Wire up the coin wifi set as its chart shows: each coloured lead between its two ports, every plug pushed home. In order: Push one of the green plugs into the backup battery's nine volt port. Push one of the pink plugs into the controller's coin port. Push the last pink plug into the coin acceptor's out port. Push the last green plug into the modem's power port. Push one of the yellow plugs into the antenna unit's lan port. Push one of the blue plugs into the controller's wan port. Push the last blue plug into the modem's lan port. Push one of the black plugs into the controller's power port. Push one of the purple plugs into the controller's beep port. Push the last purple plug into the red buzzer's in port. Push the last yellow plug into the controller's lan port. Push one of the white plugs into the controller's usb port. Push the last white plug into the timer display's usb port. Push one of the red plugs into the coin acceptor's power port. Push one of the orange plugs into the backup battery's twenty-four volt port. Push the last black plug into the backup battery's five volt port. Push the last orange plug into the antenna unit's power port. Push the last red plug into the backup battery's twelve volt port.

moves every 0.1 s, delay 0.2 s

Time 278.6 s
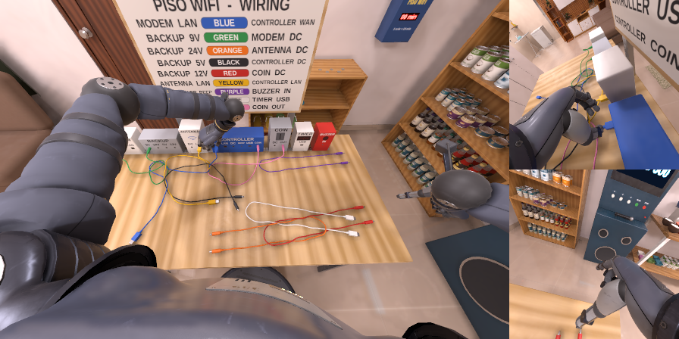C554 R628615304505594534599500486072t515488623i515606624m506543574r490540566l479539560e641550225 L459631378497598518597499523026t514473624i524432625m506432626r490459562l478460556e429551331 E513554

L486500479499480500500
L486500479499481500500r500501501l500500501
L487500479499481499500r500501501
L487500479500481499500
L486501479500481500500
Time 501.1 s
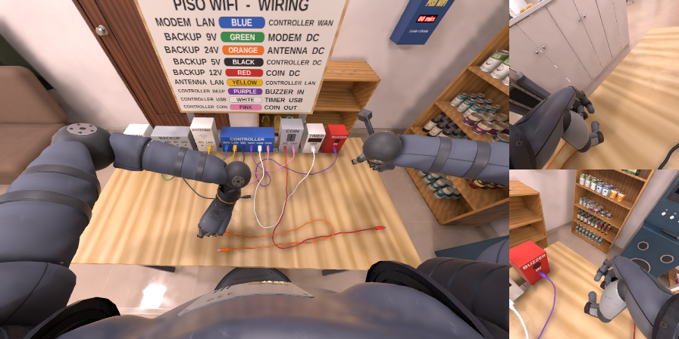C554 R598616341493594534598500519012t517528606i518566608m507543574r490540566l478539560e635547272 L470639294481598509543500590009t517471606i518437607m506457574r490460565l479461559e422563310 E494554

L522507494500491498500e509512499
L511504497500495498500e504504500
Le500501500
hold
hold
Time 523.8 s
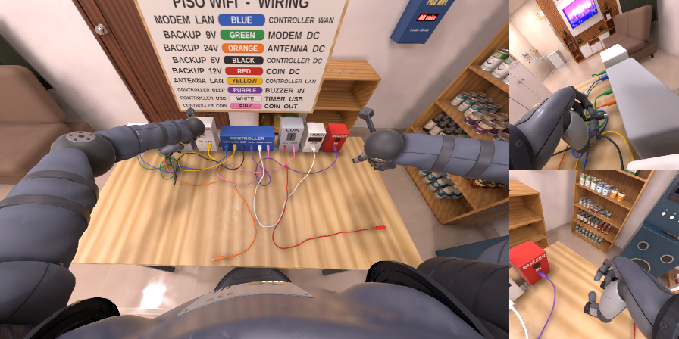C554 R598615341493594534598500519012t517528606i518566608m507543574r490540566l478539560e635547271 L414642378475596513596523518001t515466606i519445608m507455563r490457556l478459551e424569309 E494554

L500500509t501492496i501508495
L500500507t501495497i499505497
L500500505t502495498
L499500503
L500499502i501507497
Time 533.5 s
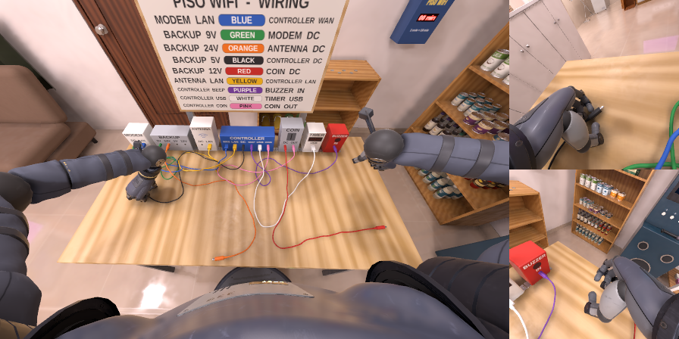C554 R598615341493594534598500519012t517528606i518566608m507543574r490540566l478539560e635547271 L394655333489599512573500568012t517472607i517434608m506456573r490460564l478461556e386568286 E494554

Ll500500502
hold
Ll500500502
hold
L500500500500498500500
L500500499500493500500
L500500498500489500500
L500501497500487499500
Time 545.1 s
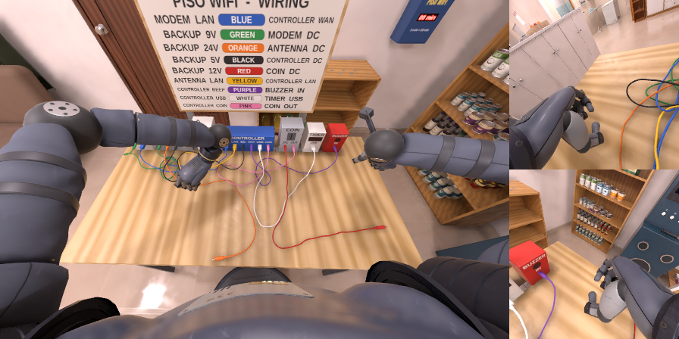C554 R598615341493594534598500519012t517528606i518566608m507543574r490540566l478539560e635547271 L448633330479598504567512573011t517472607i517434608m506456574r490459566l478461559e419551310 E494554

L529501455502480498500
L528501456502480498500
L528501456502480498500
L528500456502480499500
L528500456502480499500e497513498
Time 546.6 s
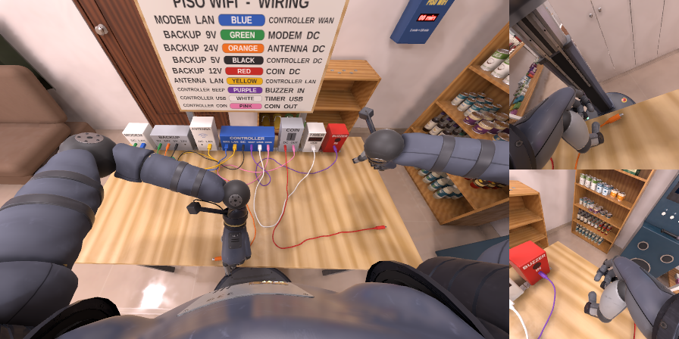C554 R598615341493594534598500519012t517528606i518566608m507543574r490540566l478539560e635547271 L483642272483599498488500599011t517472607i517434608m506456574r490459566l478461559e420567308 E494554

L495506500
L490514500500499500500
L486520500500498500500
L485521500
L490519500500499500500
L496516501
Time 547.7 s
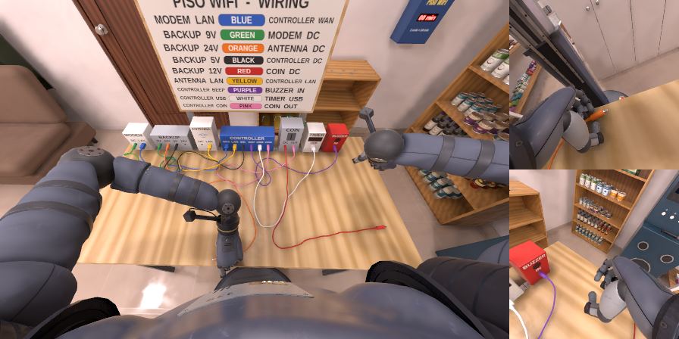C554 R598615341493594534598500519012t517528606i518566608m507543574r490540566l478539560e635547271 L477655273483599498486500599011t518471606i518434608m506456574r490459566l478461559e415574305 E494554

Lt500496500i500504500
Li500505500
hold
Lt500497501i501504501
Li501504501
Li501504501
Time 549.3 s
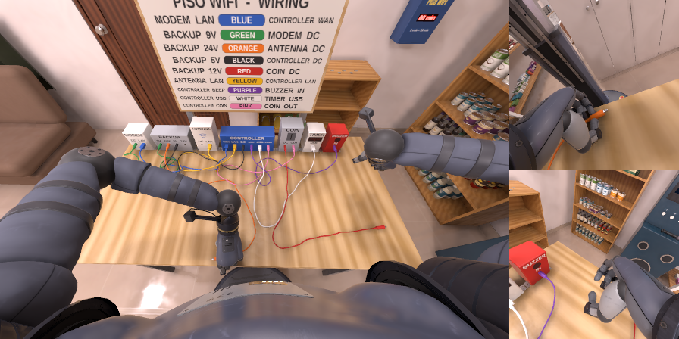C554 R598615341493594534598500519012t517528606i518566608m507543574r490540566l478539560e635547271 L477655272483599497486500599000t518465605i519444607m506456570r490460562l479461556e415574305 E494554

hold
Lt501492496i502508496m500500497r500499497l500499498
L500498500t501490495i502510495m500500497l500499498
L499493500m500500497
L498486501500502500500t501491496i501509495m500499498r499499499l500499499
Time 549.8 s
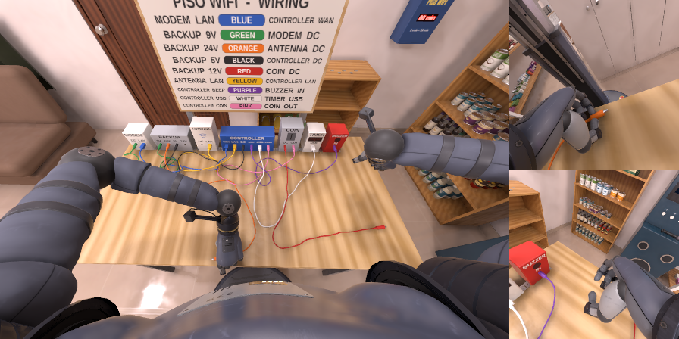C554 R598615341493594534598500519012t517528606i518566608m507543574r490540566l478539560e635547271 L477655272483599497486500599000t518465605i519444607m506456565r490459558l479460553e415574305 E494554

L495481503500504500500t501494498i501506497r499499499l500499499
L490480506500508501500t501495499i501505498m500499499
L485483510500513501500r500499499l500499499
L481486513500517501500
L479488515500519502500
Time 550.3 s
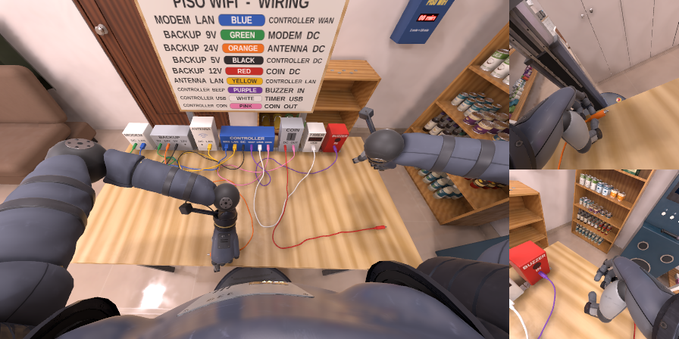C554 R598615341493594534598500519012t517528606i518566608m507543574r490540566l478539560e635547271 L473646275483598500497500600001t518466606i519444608m506455563r490458556l478458551e414567306 E494554

L479490518500519502500r500499500
L480491522500519501500t501493496i501506496
L482492529500520501500t500495497i500505497
L483494534500520501500
L483495536500519501500t501494497i501506496e503485503
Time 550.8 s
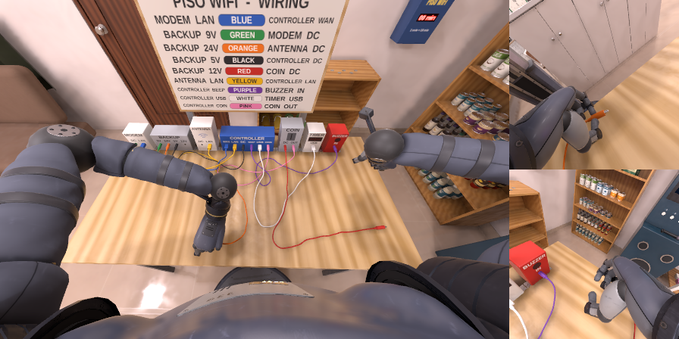C554 R598615341493594534598500519012t517528606i518566608m507543574r490540566l478539560e635547271 L462641287482598506532500595001t518465606i519444608m506455562r490457556l478458551e413559307 E494554

L483495537501519501500t501492497i501507496e504483503
L484495538501520500500t501493497i501506497e503485502
L484495538500520500500i501507496
L483495538500519500500t502491496i502508496
L483495538501519501500t502490495i502509494
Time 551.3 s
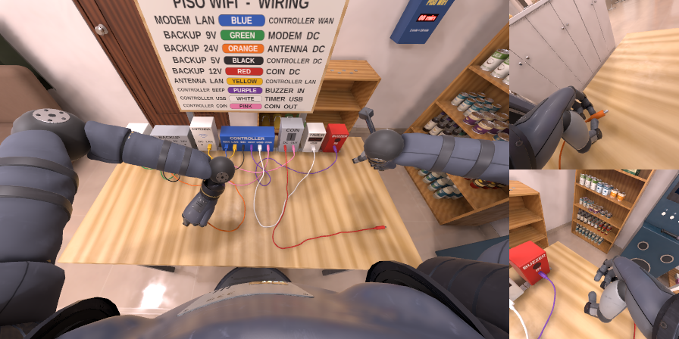C554 R598615341493594534598500519012t517528606i518566608m507543574r490540566l478539560e635547271 L455639305485598512561500579001t517465606i519444608m506455562r490457556l478458551e414553308 E494554

L484495538501520501500t501489495i502510494
L484495538501520500500t501489494i501511493
L484495538500520500500i502511494
L483495539500520500500
L485496540501519500500
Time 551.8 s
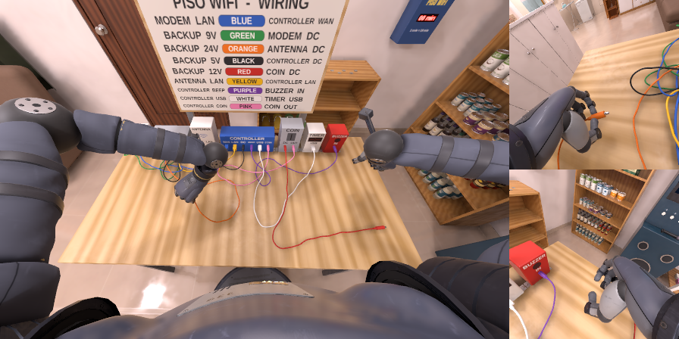C554 R598615341493594534598500519012t517528606i518566608m507543574r490540566l478539560e635547271 L446636326490598517585500553000t517464606i525445607m506455562r490457556l478458551e413548308 E494554

L488496541501519500500t505489495
L492498542501520500500
R500500500 L495499542501519499500
L498500539502517497500t505489494i495510493
L500502534503514494500
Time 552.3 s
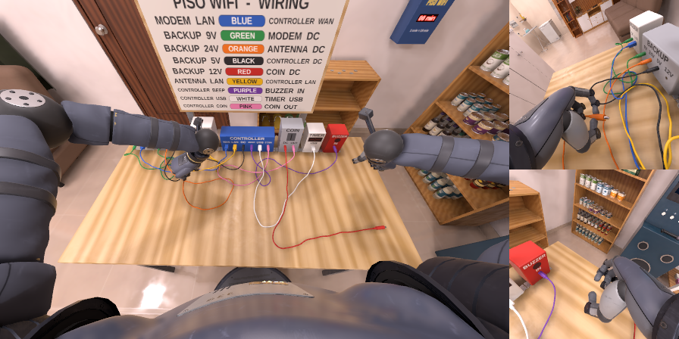C554 R598615341493594534598500519012t517528606i518566608m507543574r490540566l478539560e635547271 L441635350498598519599499516000t516464606i526446607m506455562r490457556l478458551e413544308 E494554

L501504526504509489500
L502505520505505484500i501510494
L502505516506504482500
L502505513505503483500
L502504509504501487500
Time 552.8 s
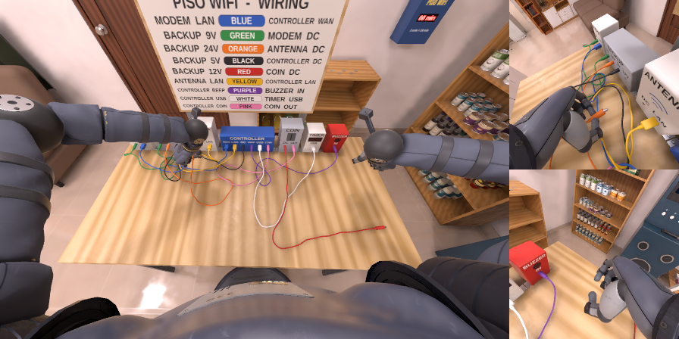C554 R598615341493594534598500519012t517528606i518566608m507543574r490540566l478539560e635547271 L442636364522594525598478500000t519465606i519444608m506455562r490457556l478458551e407546305 E494554

L502502507502501491500t502490495i502508495
Lt501494497i501505497
L501500501501500499500t501495499i501504498
Lt500495498
Li501505497
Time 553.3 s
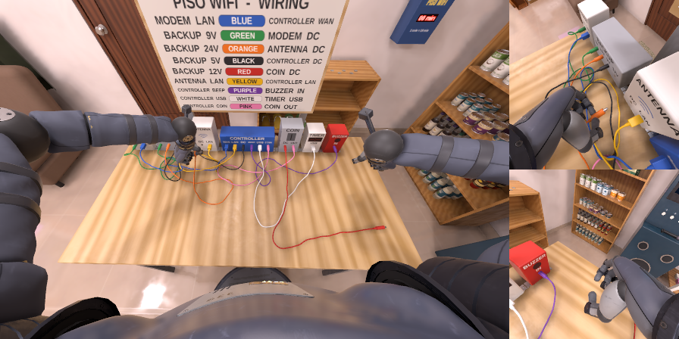C554 R598615341493594534598500519012t517528606i518566608m507543574r490540566l478539560e635547271 L443637367535590528594465497001t520465606i519444608m506455562r490457556l478458551e402548302 E494554

hold
hold
L500502507498503500500
L501504514495505500500
L501507519493507500500
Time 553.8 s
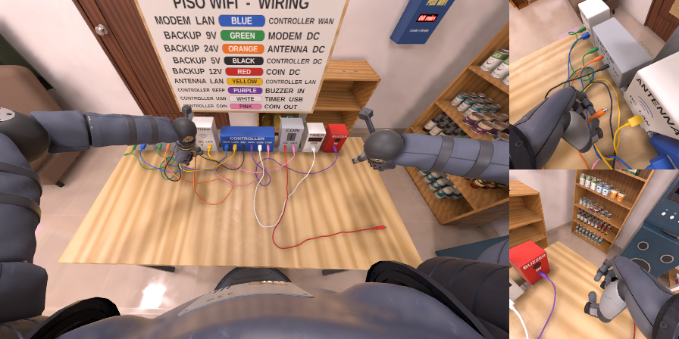C554 R598615341493594534598500519012t517528606i518566608m507543574r490540566l478539560e635547271 L443637367535590527594465497001t519465606i519443608m506455562r490457556l478458551e402548302 E494554

L501511521493508500500
L501515519495507500500
L501516515497504500500
L500511511i501507496
L500504509500501500500t500495498i501506497
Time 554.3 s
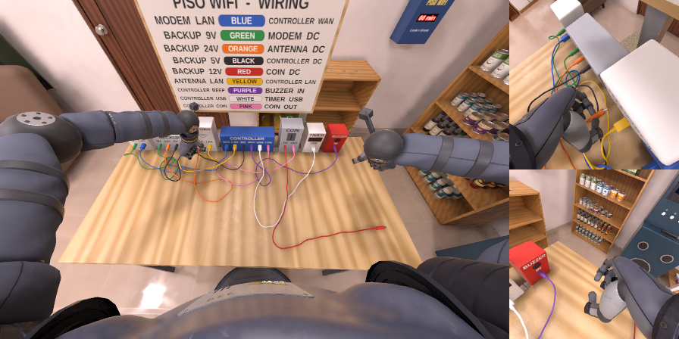C554 R598615341493594534598500519012t517528606i518566608m507543574r490540566l478539560e635547271 L444644377537592513593464489001t519465606i519443608m506455562r490457556l478458551e412555307 E494554

L500500508
L500500506
L500500505
L500500504
L500499502
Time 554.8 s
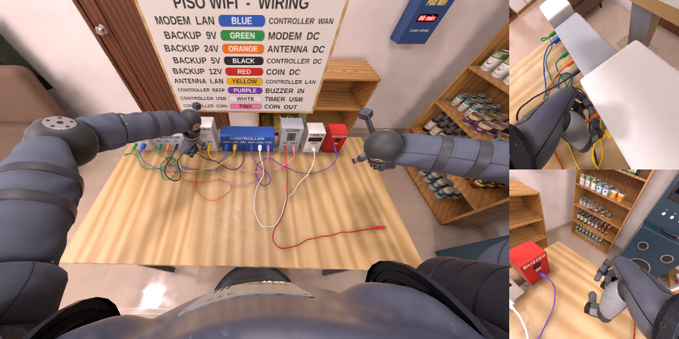C554 R598615341493594534598500519012t517528606i518566608m507543574r490540566l478539560e635547271 L444645381537592512593464488001t519465606i519443608m506455562r490457556l478458551e415557308 E494554

Lt500494497i501507496
Lt500493497i501508496
Lt501492496i502509495
Lt501489495i502512493m500500501
Lt502483490i503517488l501500501
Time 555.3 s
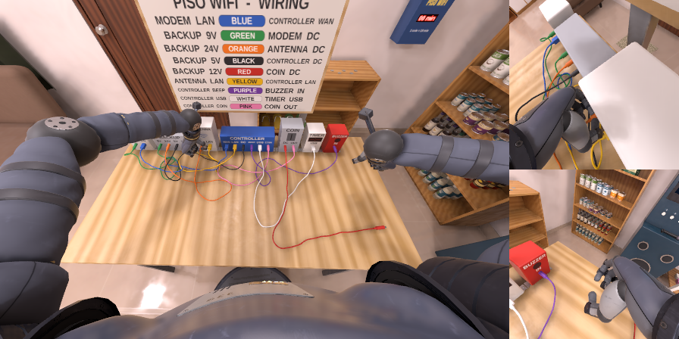C554 R598615341493594534598500519012t517528606i518566608m507543574r490540566l478539560e635547271 L444645381537592512593464488001t518465606i519444608m506455562r490457556l478458551e415558308 E494554

L501499502t502482489i501519486
L503497504
L503497505
L502498507i504518487m500500499l500500499
L502498508
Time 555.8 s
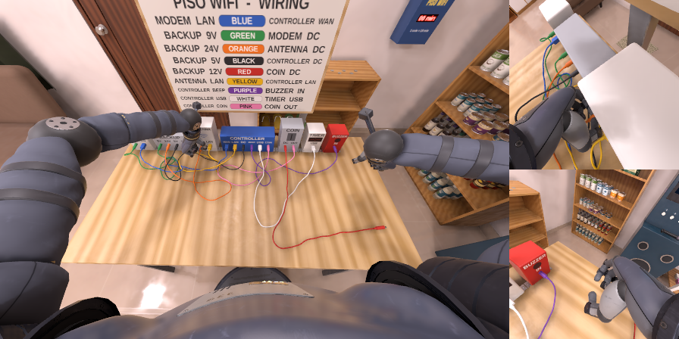C554 R598615341493594534598500519012t517528606i518566608m507543574r490540566l478539560e635547272 L444645382537592512593464488000t518464605i519444608m506455563r490457556l478458551e416558309 E494554

L501498509
L502498510
L502499510
L502499511
hold
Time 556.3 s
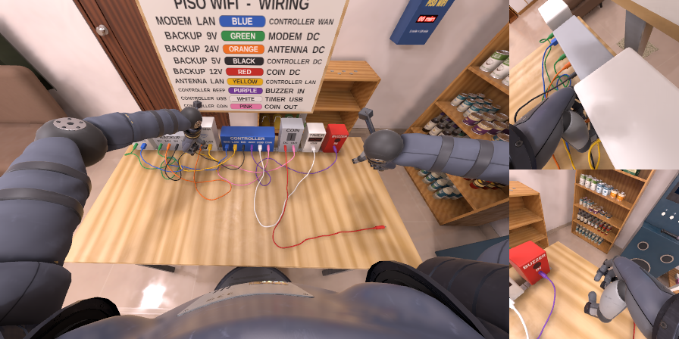C554 R598615341493594534598500519012t517528606i518566608m507543574r490540566l478539560e635547272 L444645384537592512593464489000t517463605i519444608m506455562r490457556l478458551e418559310 E494554

hold
hold
hold
L502498504t501491495i502510494
L502498500t500501500i500501500
L502498500t500502500i500499500
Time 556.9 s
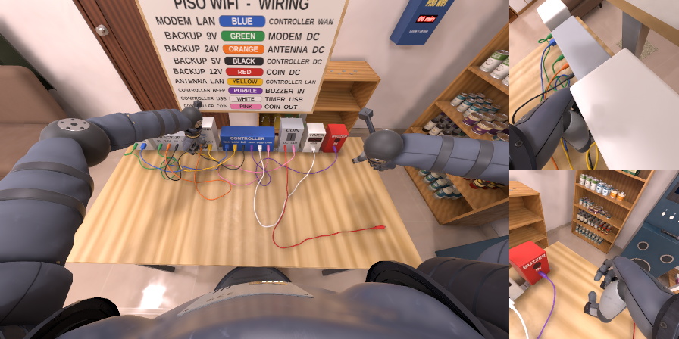C554 R598615341493594534598500519012t517528606i518566608m507543574r490540566l478539560e635547272 L445645384537592512593464489000t517464605i518444608m506455562r490457556l478458551e418559310 E494554

Lt500503501i500498499
L502495500t500504501i500497499
L501491498500500501500t500507500i499493499m500501503r500501502l500501501
L501484495500500502500t500504500i499493499m500501506r500500504l501503503e496486500
R499500500 L501480490500500503500t500503500r500501505l500501504e494479499
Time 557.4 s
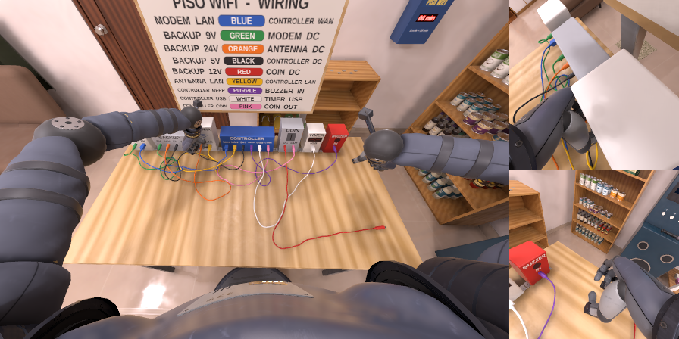C554 R598615341493594534598500519012t517528606i518566608m507543574r490540566l478539560e635547271 L445643384537592512593464488008t517469606i518437608m506455563r490457556l478458551e417557309 E494554

Re499497502 L504477482500500506500t501501500i500499500m500500506r500501503l500501503e492476497
L507477474501500510500m500500506r500503504l500501506e494475497
R501500499 L511483468501500513500r500502504e501476499
L511488464501500514500e505481501
L512491463501500515500m500500501r500500502l501500501e509483502
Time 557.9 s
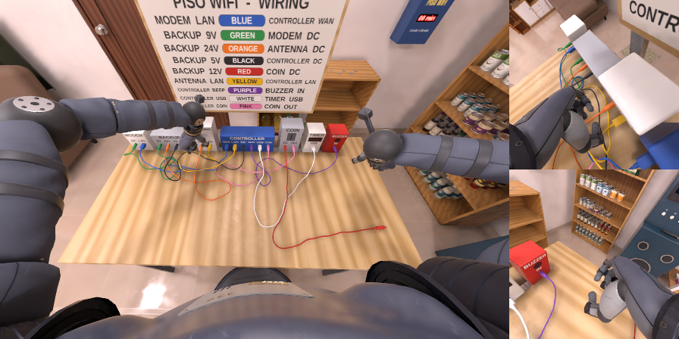C554 R598615341493594534598500519012t517528606i518566608m507543574r490540566l478539560e635546271 L447632373524596514597478488012t517472606i517433607m506456573r490460563l478461558e414544308 E494554

L510494465501500514500r500500502
L508496474501500511500
L505498483500500507500
L503498491499500504500
hold
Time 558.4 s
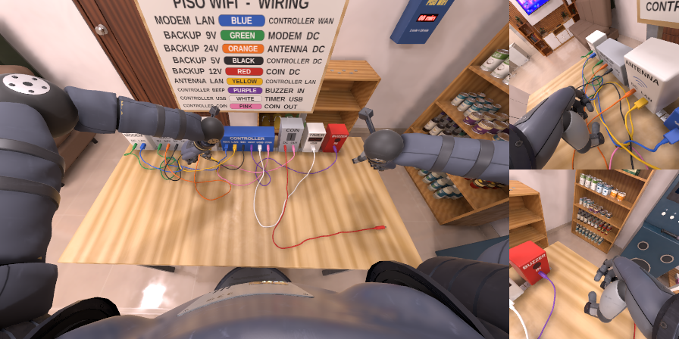C554 R598615341493594534598500519012t517528606i518566608m507543574r490540566l478539560e635546271 L451630358504598517599498487012t517472606i517433607m506456574r490460566l479461559e418539309 E494554

hold
hold
B500500498
B500500490
B500500479
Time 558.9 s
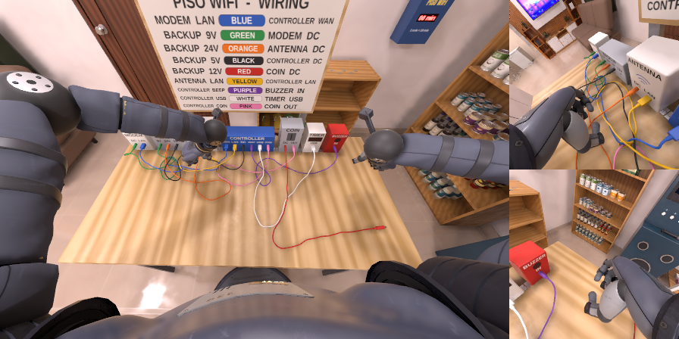C554 R598615341493594534598500519012t517528606i518566608m507543574r490540566l478539560e635546271 L451629357502599516599501487012t517472606i517433607m506456574r490460566l479461559e420539309 E494554

L501500500 B500500467
R502500499 B500500457
L502500500 B500500448
R501500499 B500500440
B500500433
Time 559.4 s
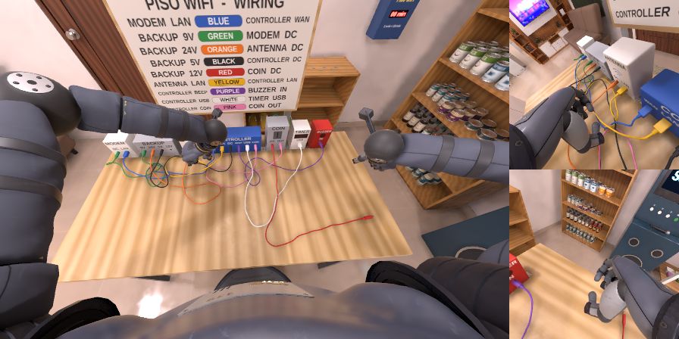C554 R598615341493594534598500519012t517528606i518566608m507543574r490540566l478539560e634546274 L451629357502599516599500487012t517472606i517433607m506456574r490460566l479461559e418539308 E494554

B500500427
R501500499 L501499500 B500500423
B500500420
B500500419
B500500419
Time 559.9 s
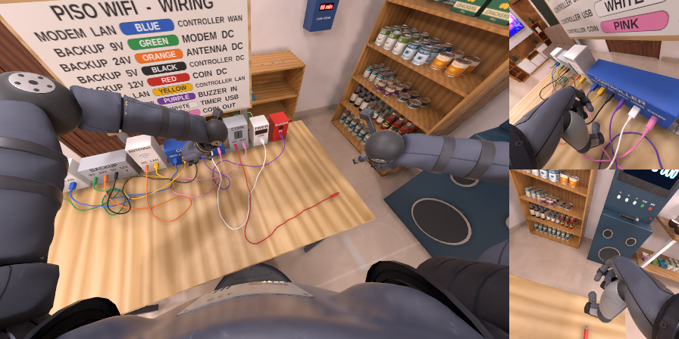C554 R598615341493594534598500519012t517528606i518566608m507543574r490540566l478539560e634547275 L452629357502599516599500487012t517472606i517433607m506456574r490460566l479461559e417539307 E494554

B500500420
B500500424
B500500429
B500500435
L499500500 B500500443
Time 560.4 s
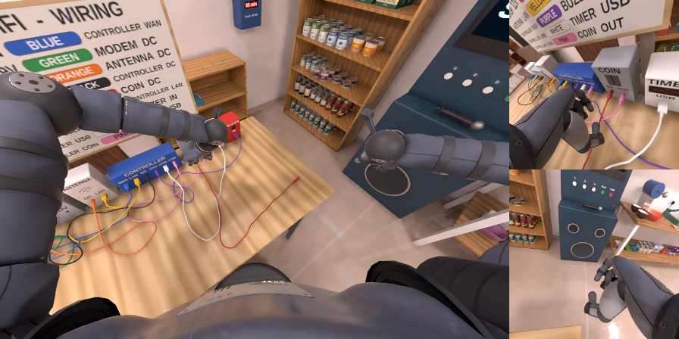C554 R598615341493594534598500519012t517528606i518566608m507543574r490540566l478539560e635547271 L451629357502599516599501487012t517472606i517433607m506456574r490460566l479461559e420539310 E494554

R499499500 B500500452
B500500461
L498500499 B500500471
R498500501 B500500483
L498500500
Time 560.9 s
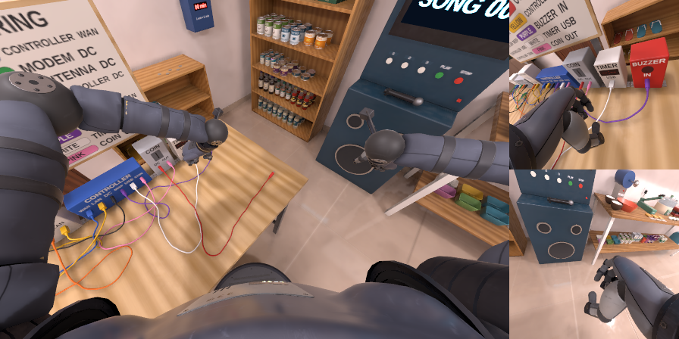C554 R598615341493594534598500519012t517528606i518566608m507543574r490540566l478539560e634547272 L451629357501599516599501487012t517472606i517433607m506456574r490460566l479461559e419539309 E494554

hold
hold
hold
R500500500
L500500499
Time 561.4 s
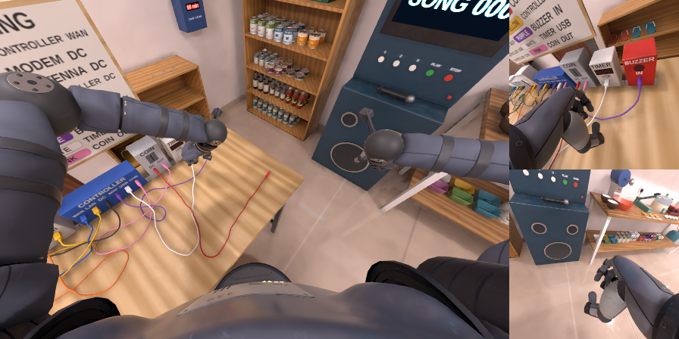C554 R598615341493594534598500519012t517528606i518566608m507543574r490540566l478539560e635546271 L451629357502599516599500487012t517472606i517433607m506456574r490460566l479461559e420539309 E494554

hold
hold
hold
hold
E509500
E534500
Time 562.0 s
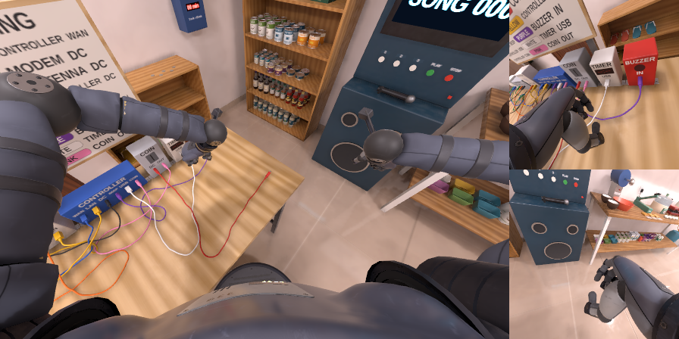C554 R598615341493594534598500519012t517528606i518566608m507543574r490540566l478539560e635546271 L451629357502599516599500487012t517472606i517433607m506456574r490460566l479461559e420539309 E494554

E568500
E601500
E621500
E625500
E611500
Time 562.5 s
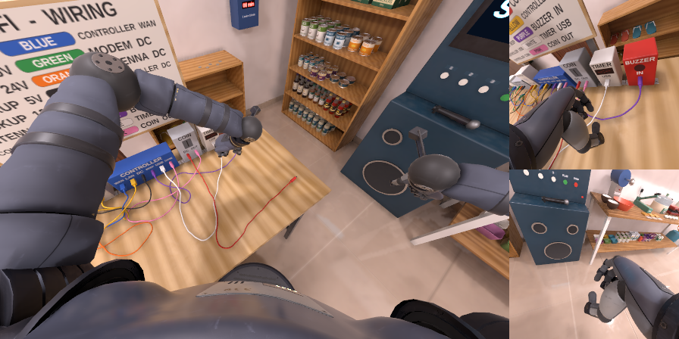C554 R630615300505594534599500484012t517528606i518566608m507543574r490540566l478539560e640546222 L498629367507599514588500453012t517472606i517433607m506456574r490460566l479461559e452539334 E514554

E582500
hold
hold
hold
hold
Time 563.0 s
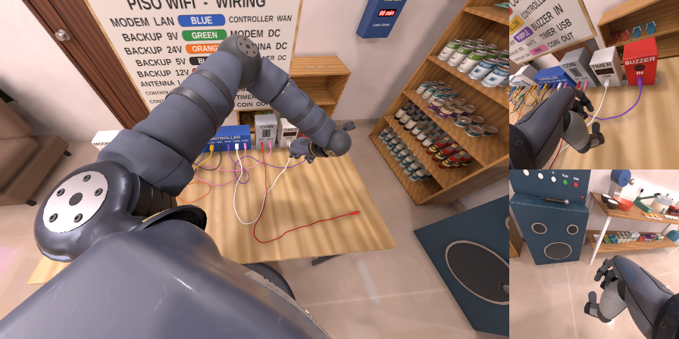C554 R647615244519594529584500445012t517528606i518566608m507543574r490540566l478539560e625546168 L552629357512599510562500422012t517472606i517433607m506456574r490460566l479461559e497539345 E538554

hold
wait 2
L504500494500501500500t500499500i500501500
L509501487500503500500t500496499i500503499m500500498r500499498l500500499
L517502477500506500500t500499500i500501500m500500501r500500499l500499500
L524503468500509500500r500500501l500500501e517516493
